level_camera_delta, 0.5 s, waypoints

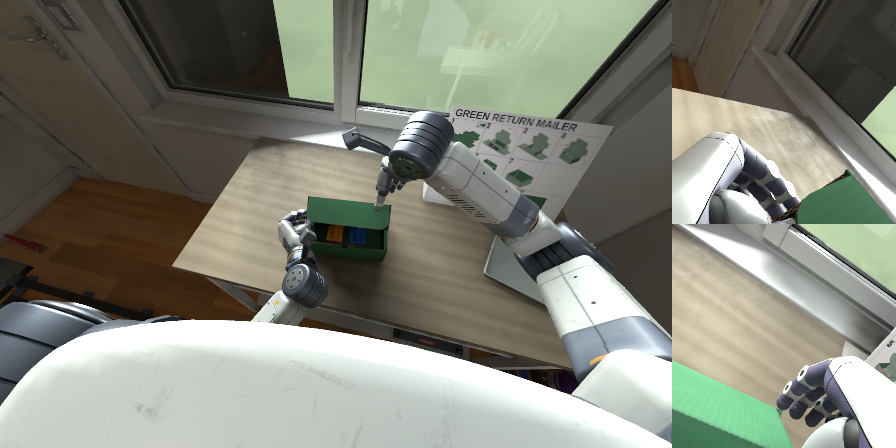R 105 418 353, -14 98 -11, 25 15 96, 55, tips 15 12 124, 21 82 125, 4 82 125, -13 82 121, -28 85 110. L -78 504 355, 38 37 85, 91 0 -41, 0, tips 15 -38 124, 22 -53 125, 4 -53 125, -12 -59 121, -27 -50 110. Base. Head 10 57. Camera 1376, 0 84 54, 100 0 0

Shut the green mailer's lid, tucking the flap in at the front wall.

R444534498485484490497t500502500i500499500m500499500r500499500l500498500 L500501500500500500500t500497499i499504499m500501500r500500500l500500500 B500500500 E501499
